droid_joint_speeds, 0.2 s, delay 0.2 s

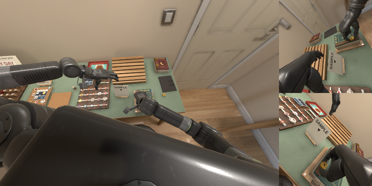R joints 29 11 -77 115 5 -83 48, 280 99 78, 0 0 -100, 81 58 0, 11, tips 14 28 124, 16 65 126, 7 45 63, -10 43 56, -22 41 51. L joints 96 94 -122 128 81 -34 -12, 307 314 164, 0 -1 -100, -72 69 -1, 96, tips 15 23 116, 22 -117 117, 4 -117 119, -13 -118 115, -28 -113 96. Torso joints 396. Base. Head 17 62. Camera 50 23 669, 45 13 -88, 29 -96 0

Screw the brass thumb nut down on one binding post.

[0.76, 0.10, -0.33, -0.49, 1.99, 0.80, -2.20, 0.77, 0.000, -0.013, 0.000, -0.001, 0.026, -0.004, 0.000, -0.003, 0.028, 0.001, -0.005, 0.019, 0.001, -0.006, 0.019, 0.00, 0.01, 0.00, -0.01, 0.02, 0.00, -0.02, 0.00, 0.000, 0.000, 0.000, 0.000, 0.000, 0.000, 0.000, 0.000, 0.000, 0.000, 0.000, 0.000, 0.000, 0.000, 0.000, 0.000, 0.000, 0.000, 0.00, 0.00, 0.00]
